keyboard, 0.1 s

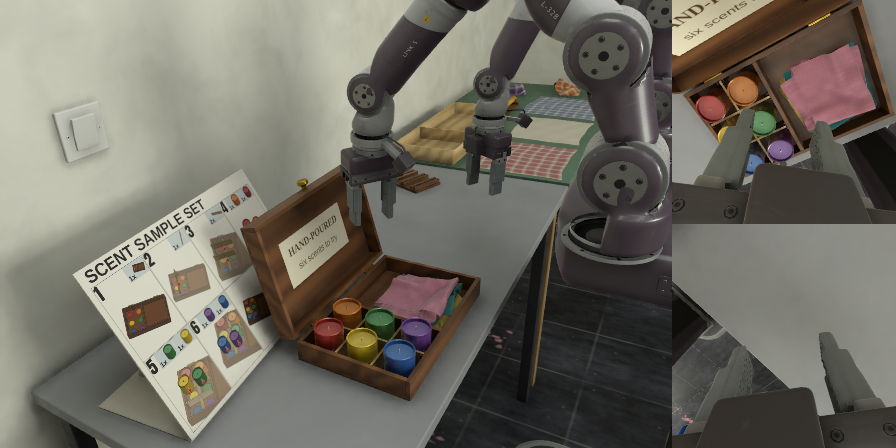R 296 487 1130, -2 100 -1, -48 0 87, 61. L 36 424 883, -3 100 9, 93 0 36, 51. Base. Camera 650, -3 45 89, 100 6 0

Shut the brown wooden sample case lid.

L> a7 r9 w4 i1 q4 j1 x3
